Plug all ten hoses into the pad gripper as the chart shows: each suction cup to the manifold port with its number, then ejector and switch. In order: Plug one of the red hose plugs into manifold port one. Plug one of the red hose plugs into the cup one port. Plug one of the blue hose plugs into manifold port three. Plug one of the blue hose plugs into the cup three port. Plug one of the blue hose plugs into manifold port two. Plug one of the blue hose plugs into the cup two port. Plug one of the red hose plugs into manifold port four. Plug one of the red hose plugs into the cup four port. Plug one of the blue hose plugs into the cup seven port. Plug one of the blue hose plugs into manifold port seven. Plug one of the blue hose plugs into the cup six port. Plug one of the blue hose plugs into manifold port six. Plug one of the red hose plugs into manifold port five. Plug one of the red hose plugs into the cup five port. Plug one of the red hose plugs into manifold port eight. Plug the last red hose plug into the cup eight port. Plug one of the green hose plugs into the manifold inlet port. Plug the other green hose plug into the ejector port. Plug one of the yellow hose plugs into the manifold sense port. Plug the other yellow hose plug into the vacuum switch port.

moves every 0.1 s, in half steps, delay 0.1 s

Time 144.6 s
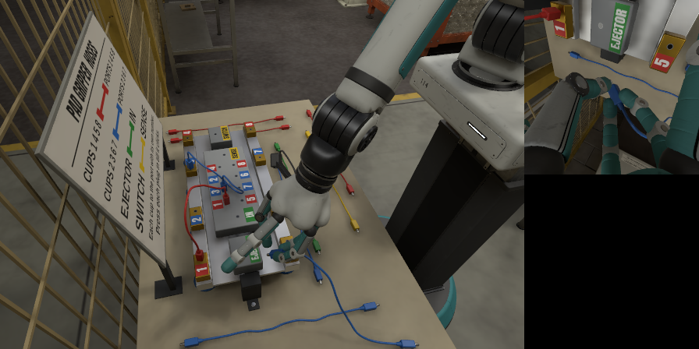C547 R507624325467592479582517446016t500486647i613463629m511512648r488513647l387463629e582491380

R535468565485522477500m474495488
R540466568483522476500m474495488r527495488
R540464571483524476500m474495487r527495487
R540464571483524476500m473495487r528495487
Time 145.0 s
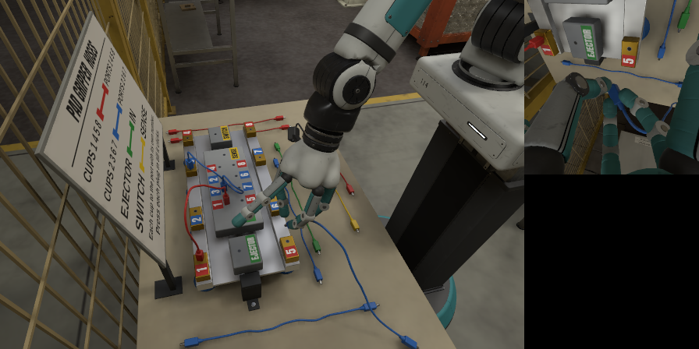C547 R515618338478594473574498433016t500486647i613463629m511512648r488512647l387463629e588484391

R540466571482524475500m473495486
R541466570483524473500m472495486r529495486
R542464572483524473500
R542464572483524473500m472495486
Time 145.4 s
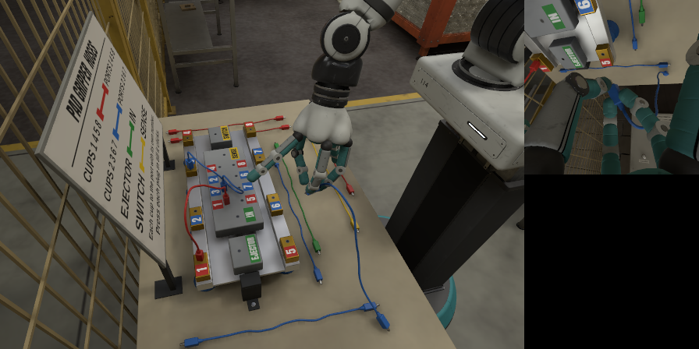C547 R524611352489592463559476423015t500486647i613463629m511512647r489512647l387463629e596479401

R542466572485524475500m471495485r530494485
R542466572485524475500
R540466574483524476500
R540466574483524476500m470495484r531494484
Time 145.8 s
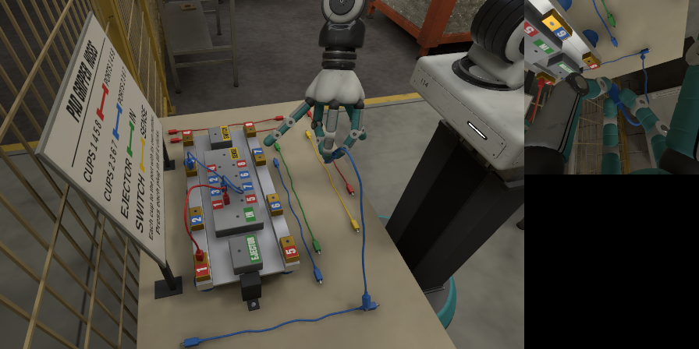C547 R533603366498588453538457418015t500486647i613463629m511512647r489512647l387463629e605476409

R542468572483524473500
R537470569485522475500r532494484
R520484552488518477500m469495483r532494483
R496498530491514482500r533494483
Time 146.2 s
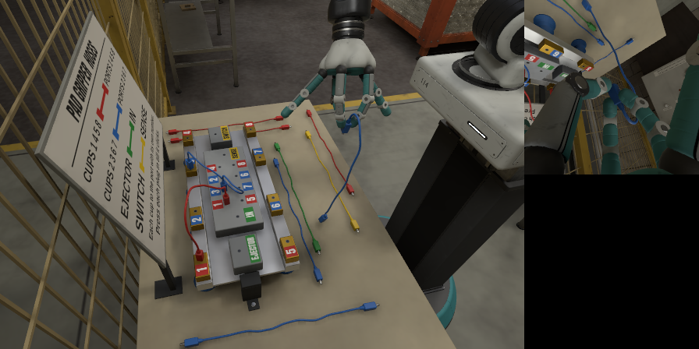C547 R542596381503581441514442420015t500486647i613463629m511512647r489512647l387463629e613474413

R461518504494508488500r533494482
R432532489497504495500m468495483
R412542485
R404544489m467494482r534494481
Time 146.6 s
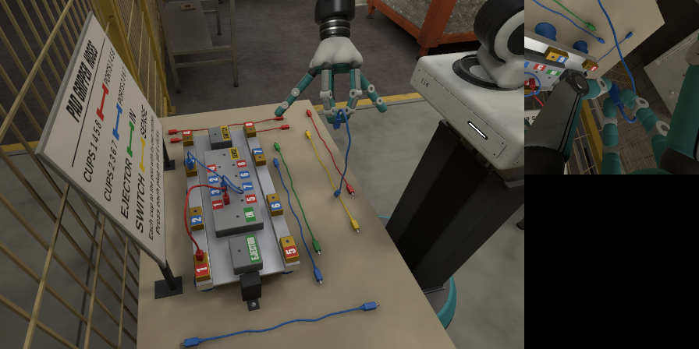C547 R535599383505577437503436423015t500486647i613463629m511512647r489512647l387463629e601477415

R400544496
R401544502
R401546505r535494481
R399544503m466494481r535494480
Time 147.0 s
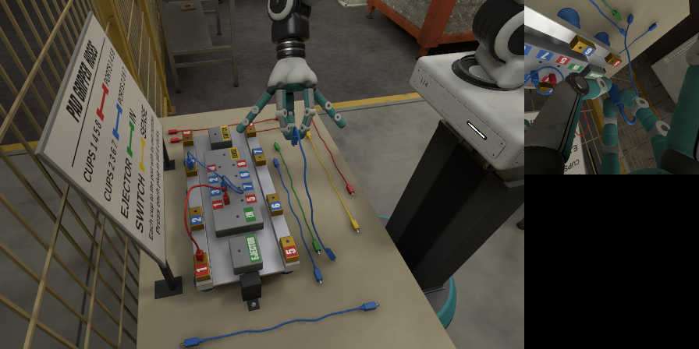C547 R514609381506577437503436423015t500486647i613463629m511512647r489512647l387463629e580486416

R398540505r536494480
R398534508m465494481
R402532513
R408530518m465494480r537494479
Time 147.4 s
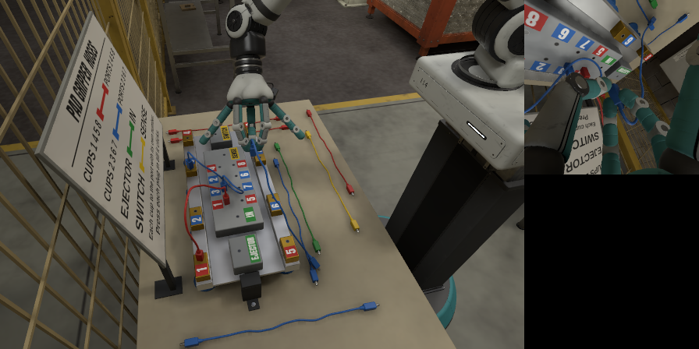C547 R492618382506577437503436423015t500486647i613463629m511512647r489512647l387463629e562499417

R431536519m464494480
R455544515
R477550510m464494479
R492550504m463494479r537494478
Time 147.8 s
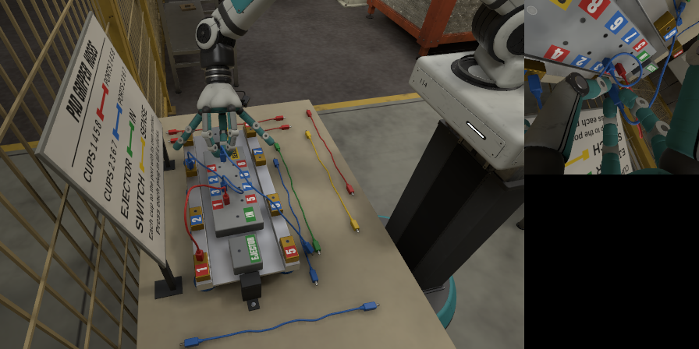C547 R476626386506577437503436423015t500486647i613463629m511512647r489511647l387463629e551513419

R502540501
R503526500
Rr537494478
R502500501m463494478
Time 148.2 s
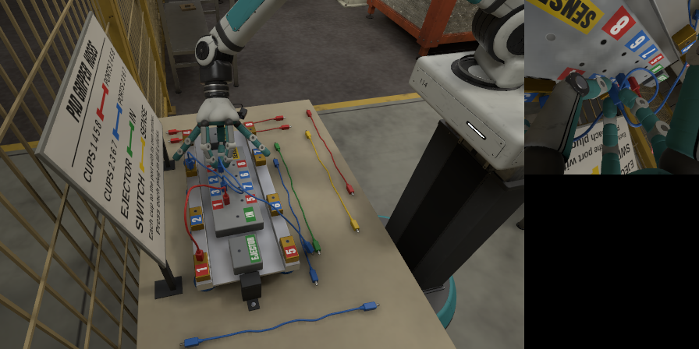C547 R475635386505577437503436423014t500486647i613463629m511512647r489511647l387463629e548519420

hold
Rm463493478
Rr537494478
hold
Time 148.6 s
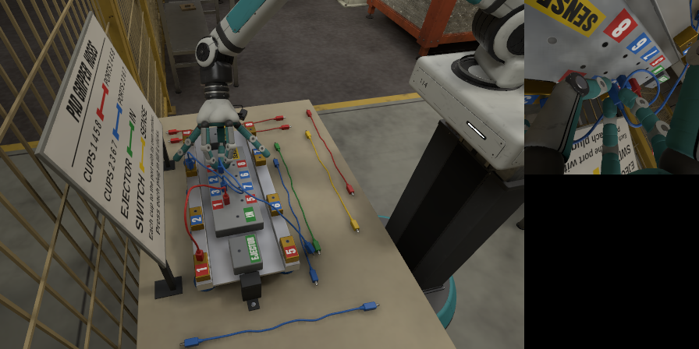C547 R475635386505577437503436423014t500486647i613463629m511511647r489511647l387463629e548519420

R503500500m462493478r538493478
hold
hold
hold
R500504497
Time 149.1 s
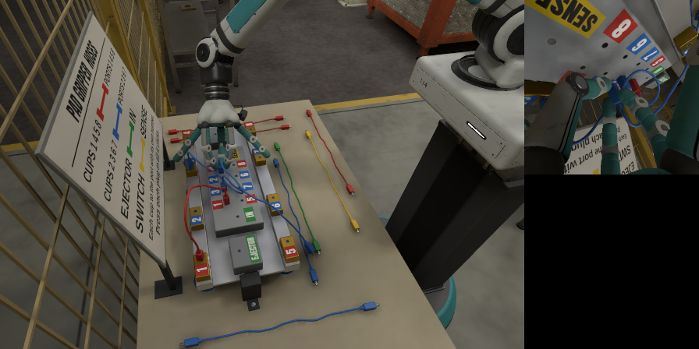C547 R475636386505577437503436423013t500486647i613463629m511510646r489510646l387463629e548519419

R499510494497500500500
R501512496
R503510500
R502508501
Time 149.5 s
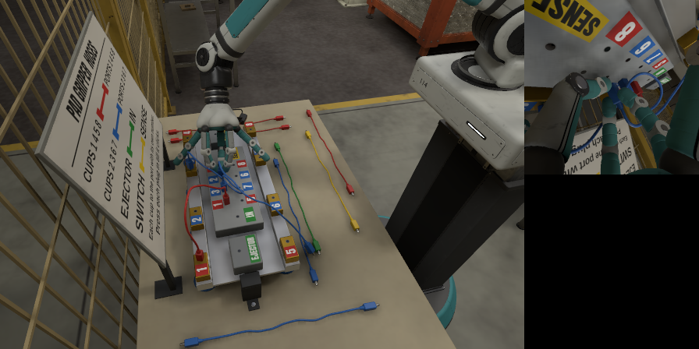C547 R475638385505576436503436424013t500486647i613463629m511510646r489509646l387463629e547520419

R503508503r537495479
R505510504
R505510504
hold
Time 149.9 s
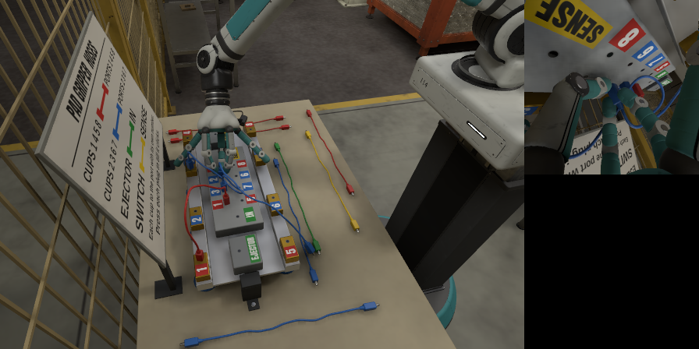C547 R475639386505576435503435424013t500486647i613463629m511510646r489510646l387463629e546521420

R504508501
hold
hold
R506510502
R506514502
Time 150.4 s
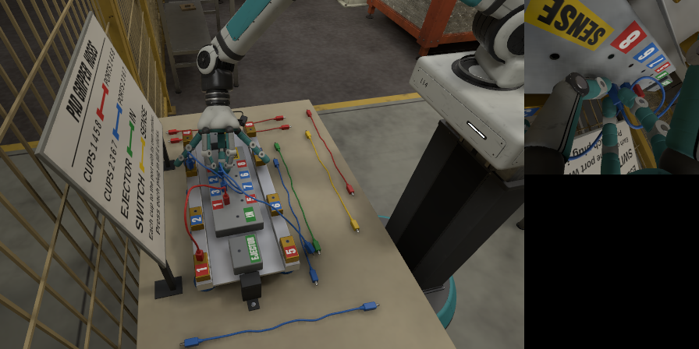C547 R475639386505576435503435424013t500486647i613463629m511510646r489510646l387463629e546522420

R507518501
R507522498
R507522498
R507520498t500497501
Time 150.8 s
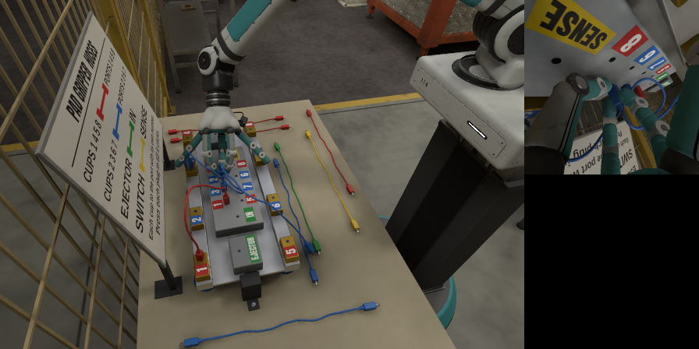C547 R475640386504576435504435424012t500488646i613463629m511510646r489510647l387463629e546523420

R507518501
R507516501t500494503
R506508499t500493503r538494478
R506500499t500492504i499499500
R506500499t500491504
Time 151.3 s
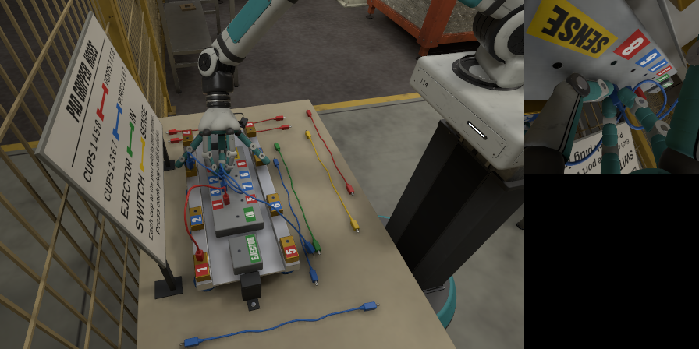C547 R475641386505576435503435424011t500489645i613464629m511510646r489510647l387463629e546523420

Rt500491504
Rt500491504i501500500
R504502501t500490505
Rt500495503m477499491r523498491
Rt500497502i499501501m491500498r509500498
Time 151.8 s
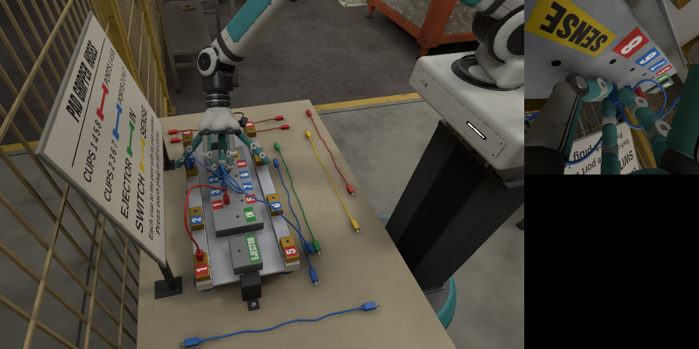C547 R475641386505576436503435424011t500488645i613463629m511509646r489510646l387463629e546522420

R502500501t500498501i498501502m495501499r505501499l501500501
Ri497501502m496500499r504501499
Rm496500499r504500499
R503500500t500496501i499500501m497502499r503502499
